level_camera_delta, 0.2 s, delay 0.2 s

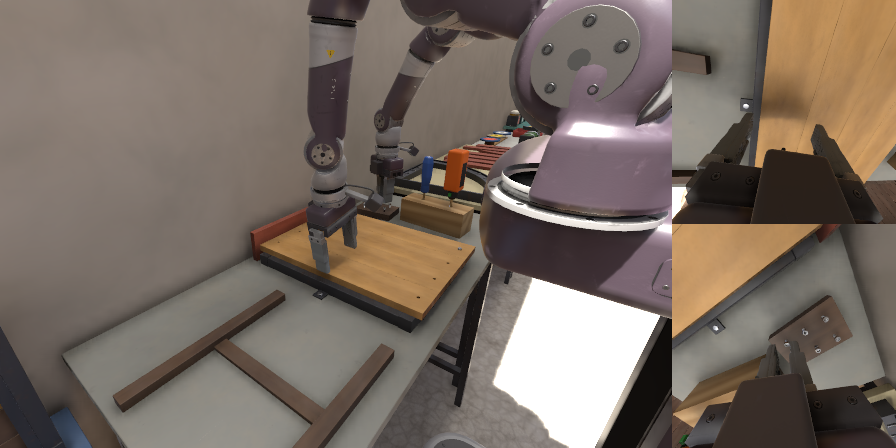R 145 337 937, 1 100 -1, -52 1 86, 18. L 1 333 590, 10 99 12, 60 -15 79, 84. Base. Camera 406, 0 41 91, 100 1 0

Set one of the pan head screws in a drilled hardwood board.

R500500501 L483470468487500511500 B500500500
